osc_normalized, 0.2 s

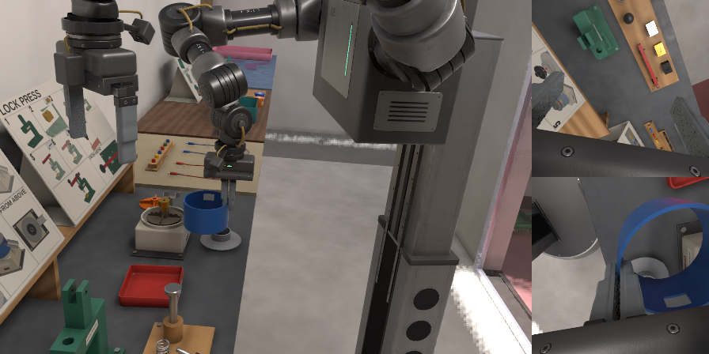R 333 -61 177, 0 -1 -100, 99 -16 0, 3. L 532 342 468, 0 0 -100, -64 77 0, 110. Base. Camera 410 965 685, -14 -91 -39, -99 13 7

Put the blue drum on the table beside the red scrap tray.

[-0.045, 0.049, -0.274, 0.000, 0.000, 0.000, 0.99, 0.000, 0.000, 0.000, 0.000, 0.000, 0.000, -1.00, 0.000, 0.000, 0.000]
